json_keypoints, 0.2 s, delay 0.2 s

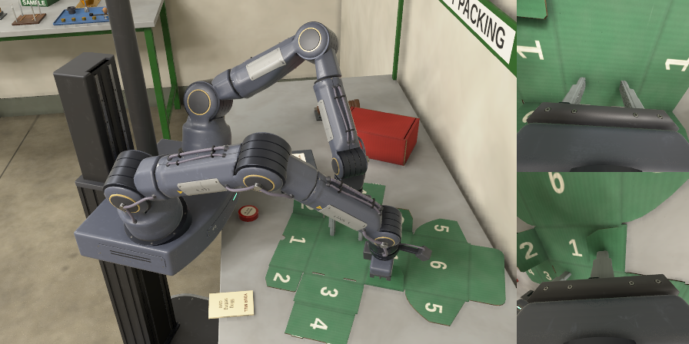R 595 -34 22, -1 37 -93, 1 -93 -37, 0. L 480 88 15, 0 0 -100, -100 -1 0, 64. Base. Camera 686 -1029 986, -31 77 -56, 94 33 -6
{"right": {"points": [596.1, -78.8, 133.8, 595.1, -25.0, 26.1, 595.4, -43.5, 18.7]}, "left": {"points": [479.8, 87.2, 134.8, 437.6, 87.2, 14.8, 522.0, 88.2, 14.8]}, "base": [0.0, 0.0, 0.000]}

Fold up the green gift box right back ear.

{"right": {"points": [572.5, -99.5, 192.3, 572.1, -68.0, 76.1, 572.5, -87.7, 72.5]}, "left": {"points": [479.7, 87.3, 125.2, 437.5, 87.0, 5.2, 521.9, 88.3, 5.2]}}
